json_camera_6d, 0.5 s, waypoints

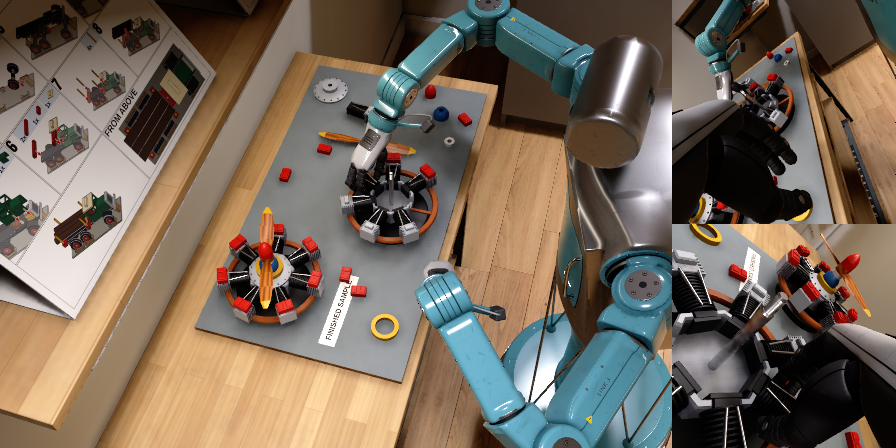R 72 -93 1736, 4 58 82, -70 60 -39, 31, tips 16 23 124, 21 69 126, 4 69 126. L 184 141 1386, 7 59 80, 4 80 -59, 28, tips 15 -25 125, 22 -68 126, 4 -68 126. Base. Camera 1427, -7 -59 -81
{"right": {"position": [0.072, -0.093, 1.736], "rotation": [0.713, 0.556, -0.428, -0.700, 0.598, -0.390], "gripper": 0.031, "thumb": [0.016, 0.023, 0.124], "index": [0.021, 0.069, 0.126], "middle": [0.004, 0.069, 0.126]}, "left": {"position": [0.184, 0.141, 1.386], "rotation": [0.996, -0.076, -0.037, 0.039, 0.805, -0.593], "gripper": 0.028, "thumb": [0.015, -0.025, 0.125], "index": [0.022, -0.068, 0.126], "middle": [0.004, -0.068, 0.126]}, "base": [0.000, 0.000, 0.000]}

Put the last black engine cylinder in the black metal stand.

{"right": {"position": [0.070, -0.108, 1.716], "rotation": [0.713, 0.560, -0.422, -0.701, 0.596, -0.392], "gripper": 0.043, "thumb": [0.015, 0.017, 0.124], "index": [0.021, 0.076, 0.126], "middle": [0.004, 0.076, 0.126]}, "left": {"position": [0.184, 0.141, 1.386], "rotation": [0.997, -0.072, -0.037, 0.036, 0.802, -0.596], "gripper": 0.029, "thumb": [0.015, -0.025, 0.124], "index": [0.022, -0.069, 0.126], "middle": [0.004, -0.068, 0.126]}, "base": [0.000, 0.000, 0.000]}
